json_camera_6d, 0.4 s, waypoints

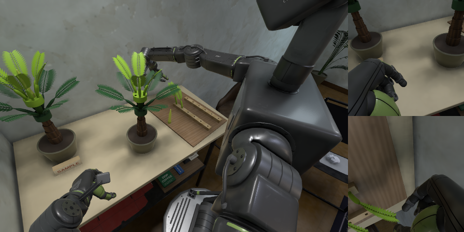R -59 -239 1102, 81 35 46, -54 16 83, 12, tips 15 28 125, 15 66 126, 6 44 74, -10 40 66, -22 39 59. L -214 221 536, 31 46 83, 63 56 -54, 40, tips 15 -9 124, 15 -85 125, 7 -43 74, -10 -40 66, -21 -39 59. Base. Camera 745, 9 -75 -66
{"right": {"position": [-0.059, -0.239, 1.102], "rotation": [-0.219, 0.923, -0.317, -0.539, 0.156, 0.827], "gripper": 0.012, "thumb": [0.015, 0.028, 0.125], "index": [0.015, 0.066, 0.126], "middle": [0.006, 0.044, 0.074], "ring": [-0.010, 0.040, 0.066], "little": [-0.022, 0.039, 0.059]}, "left": {"position": [-0.214, 0.221, 0.536], "rotation": [0.718, -0.687, 0.116, 0.626, 0.562, -0.541], "gripper": 0.040, "thumb": [0.015, -0.009, 0.124], "index": [0.015, -0.085, 0.125], "middle": [0.007, -0.043, 0.074], "ring": [-0.010, -0.040, 0.066], "little": [-0.021, -0.039, 0.059]}, "base": [0.000, 0.000, 0.000]}

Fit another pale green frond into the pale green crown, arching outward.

{"right": {"position": [-0.055, -0.231, 1.121], "rotation": [-0.217, 0.923, -0.317, -0.548, 0.153, 0.823], "gripper": 0.013, "thumb": [0.015, 0.028, 0.125], "index": [0.015, 0.066, 0.126], "middle": [0.006, 0.044, 0.074], "ring": [-0.010, 0.040, 0.066], "little": [-0.021, 0.039, 0.059]}, "left": {"position": [-0.214, 0.221, 0.535], "rotation": [0.718, -0.686, 0.116, 0.626, 0.563, -0.540], "gripper": 0.040, "thumb": [0.015, -0.008, 0.124], "index": [0.015, -0.085, 0.125], "middle": [0.007, -0.043, 0.074], "ring": [-0.010, -0.040, 0.066], "little": [-0.021, -0.039, 0.059]}, "base": [0.000, 0.000, 0.000]}
